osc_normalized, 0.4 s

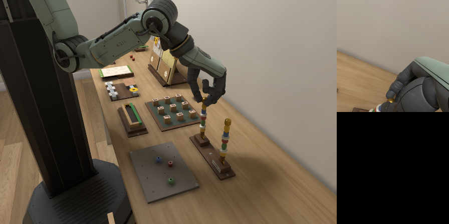R 571 270 173, 0 0 -100, 63 77 0, 5, tips 26 43 148, 27 72 150, 5 63 150, -14 50 75. Camera 979 -216 528, -64 55 -54, 65 76 0

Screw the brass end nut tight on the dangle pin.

[0.000, 0.000, 0.000, 0.000, 0.000, 0.000, 0.78, -0.072, -0.020, 0.002, 0.058, -0.044, 0.000, 0.032, 0.066, 0.000, 0.000, 0.000, 0.000]
